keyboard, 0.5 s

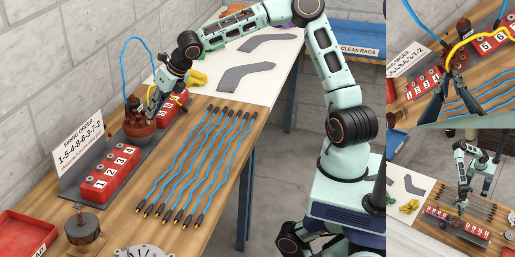R -149 759 1218, -46 88 11, 60 22 77, 13. Base. Camera 924, -1 56 83, 100 2 0

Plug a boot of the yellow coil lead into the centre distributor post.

> a19 r14 w33 i13 q11 j5 x13
